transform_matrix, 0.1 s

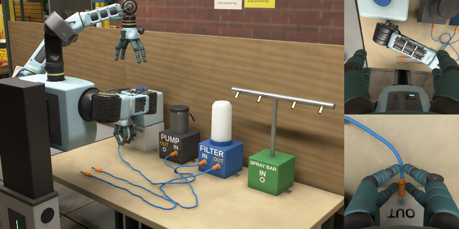R 481 88 56, -3 0 -100, 7 100 0, 1, tips 18 -8 132, 19 10 132, -19 12 130, -19 -12 130. L 468 17 456, 0 0 -100, 0 -100 0, 112, tips 19 66 131, 19 -66 131, -19 -66 131, -19 66 131. Base. Camera -929 -1293 735, 76 59 -27, 61 -79 -1
right matrix: -0.997 0.074 -0.025 0.481 0.073 0.997 0.004 0.088 0.025 0.002 -1.000 0.056; gripper: 0.001; thumb: 0.018 -0.008 0.132; index: 0.019 0.010 0.132; middle: -0.019 0.012 0.130; ring: -0.019 -0.012 0.130
left matrix: 1.000 0.000 -0.002 0.468 0.000 -1.000 0.001 0.017 -0.002 -0.001 -1.000 0.456; gripper: 0.112; thumb: 0.019 0.066 0.131; index: 0.019 -0.066 0.131; middle: -0.019 -0.066 0.131; ring: -0.019 0.066 0.131
base: 0.000 0.000 0.000

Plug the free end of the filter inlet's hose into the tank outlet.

right matrix: -0.995 0.078 0.054 0.496 0.078 0.997 0.000 0.086 -0.054 0.004 -0.999 0.055; gripper: 0.000; thumb: 0.019 0.030 0.101; index: 0.019 -0.041 0.081; middle: -0.019 -0.034 0.088; ring: -0.019 0.034 0.088
left matrix: 1.000 0.000 -0.001 0.467 0.000 -1.000 0.001 0.017 -0.001 -0.001 -1.000 0.457
base: 0.000 0.000 0.001
